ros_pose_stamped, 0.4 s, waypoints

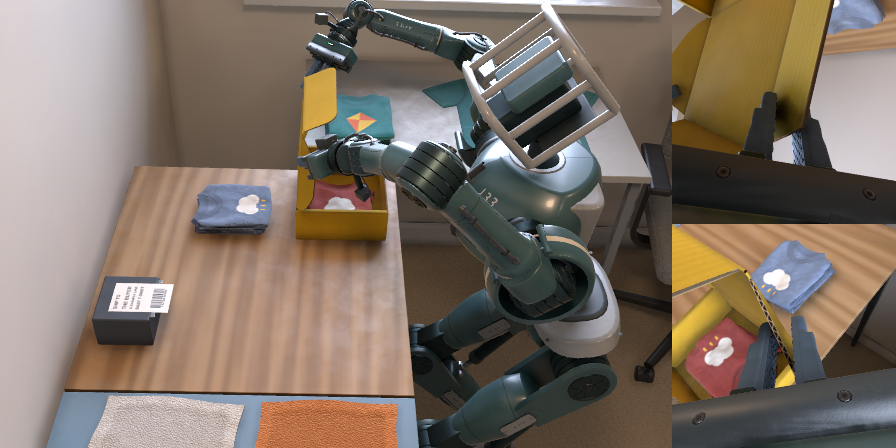R 451 -439 240, 53 61 -58, 75 -66 -1, 15. L 451 -152 242, 53 -66 -53, 78 63 0, 15. Base. Camera 432 1168 1220, -3 -75 -66, -100 1 3
right_pose: {position: {x: 0.4506, y: -0.4386, z: 0.2396}, orientation: {x: -0.812, y: -0.365, z: -0.413, w: 0.193}}
right_gripper: {position: 0.0148}
left_pose: {position: {x: 0.4514, y: -0.1516, z: 0.2417}, orientation: {x: 0.377, y: 0.789, z: -0.208, w: 0.438}}
left_gripper: {position: 0.0149}
base: {forward: 0.0000, left: 0.0000, turn_left: 0.000}

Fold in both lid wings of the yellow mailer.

right_pose: {position: {x: 0.4418, y: -0.4290, z: 0.2395}, orientation: {x: -0.857, y: -0.242, z: -0.437, w: 0.130}}
right_gripper: {position: 0.0085}
left_pose: {position: {x: 0.4418, y: -0.1611, z: 0.2406}, orientation: {x: 0.254, y: 0.837, z: -0.141, w: 0.464}}
left_gripper: {position: 0.0087}
base: {forward: -0.0002, left: 0.0000, turn_left: 0.000}
